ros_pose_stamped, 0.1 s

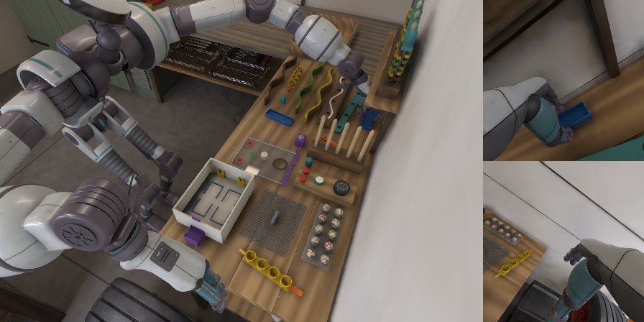R 750 -484 284, -1 0 -100, 100 0 -1, 119, tips 21 -14 152, 30 130 154, 6 130 155. L 1006 494 25, 12 -1 -99, -99 0 -12, 23, tips 22 -28 153, 22 -89 154, 9 -55 92. Base. Camera 930 -586 880, -29 56 -78, 90 44 -2
right_pose: {position: {x: 0.7503, y: -0.4842, z: 0.2841}, orientation: {x: -0.707, y: -0.708, z: 0.004, w: 0.001}}
right_gripper: {position: 0.1190}
right_thumb: {thumb_x: 0.0213, thumb_y: -0.0136, thumb_z: 0.1519}
right_index: {index_x: 0.0299, index_y: 0.1296, index_z: 0.1536}
right_middle: {middle_x: 0.0058, middle_y: 0.1303, middle_z: 0.1545}
left_pose: {position: {x: 1.0059, y: 0.4940, z: 0.0252}, orientation: {x: -0.704, y: 0.708, z: -0.044, w: 0.041}}
left_gripper: {position: 0.0233}
left_thumb: {thumb_x: 0.0217, thumb_y: -0.0281, thumb_z: 0.1532}
left_index: {index_x: 0.0222, index_y: -0.0890, index_z: 0.1545}
left_middle: {middle_x: 0.0085, middle_y: -0.0546, middle_z: 0.0925}
base: {forward: 0.0000, left: 0.0000, turn_left: 0.000}

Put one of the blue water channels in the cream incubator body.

right_thumb: {thumb_x: 0.0212, thumb_y: -0.0135, thumb_z: 0.1519}
left_pose: {position: {x: 1.0059, y: 0.4940, z: 0.0262}, orientation: {x: -0.704, y: 0.708, z: -0.044, w: 0.041}}
left_gripper: {position: 0.0064}
left_thumb: {thumb_x: 0.0217, thumb_y: -0.0391, thumb_z: 0.1512}
left_index: {index_x: 0.0232, index_y: -0.0780, index_z: 0.1525}
left_middle: {middle_x: 0.0085, middle_y: -0.0536, middle_z: 0.0890}
base: {forward: -0.0001, left: -0.0001, turn_left: 0.000}
